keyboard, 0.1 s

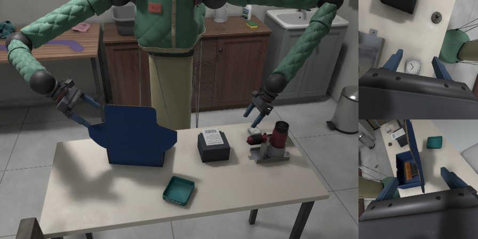R -332 702 977, 77 64 -5, -9 2 -100, 110. L 338 879 1185, -47 88 -12, -24 0 97, 76. Base. Camera 964, 0 60 80, 100 0 0

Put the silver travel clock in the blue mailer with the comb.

L> d13 f2 w4 q1
